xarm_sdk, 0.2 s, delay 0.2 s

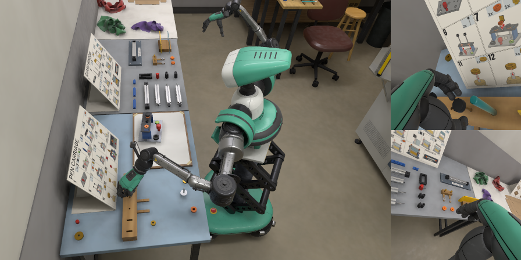R 404 -459 329, 0 1 -100, 100 0 0, 96, tips 15 -12 123, 21 106 124, 4 106 125, -13 107 122, -28 104 102. L 392 561 86, 0 0 -100, -48 -88 0, 36, tips 15 -21 124, 24 -73 125, 7 -72 125, -10 -40 66, -21 -39 59. Base. Camera -90 1158 1286, 22 -64 -73, -92 -38 6
right.set_servo_cartesian([403.7, -458.9, 328.9, -179.7, -0.4, 90.0])
right.set_gripper_position(850)
right.move_thumb(15.0, -12.0, 123.1)
right.move_index(21.1, 105.7, 124.2)
right.move_middle(3.9, 106.3, 125.3)
right.move_ring(-12.5, 106.7, 121.6)
right.move_little(-28.1, 104.4, 102.2)
left.set_servo_cartesian([391.8, 561.0, 86.0, -179.9, -0.2, -28.7])
left.set_gripper_position(322)
left.move_thumb(14.9, -21.1, 123.9)
left.move_index(23.9, -72.6, 125.2)
left.move_middle(6.5, -72.4, 125.3)
left.move_ring(-10.0, -40.3, 66.0)
left.move_little(-21.5, -38.8, 59.1)
base.move(0.0, 0.0, 0.0)

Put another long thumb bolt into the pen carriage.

right.set_servo_cartesian([403.8, -459.1, 328.8, -179.7, -0.4, 90.0])
left.set_servo_cartesian([392.3, 561.1, 83.0, -179.9, -0.3, -28.7])
left.set_gripper_position(225)
left.move_thumb(14.9, -28.1, 123.9)
left.move_index(23.9, -64.6, 125.2)
left.move_middle(6.6, -64.4, 125.3)
left.move_ring(-10.1, -40.5, 65.6)
left.move_little(-21.3, -38.9, 59.1)
base.move(-0.1, -0.1, 0.0)
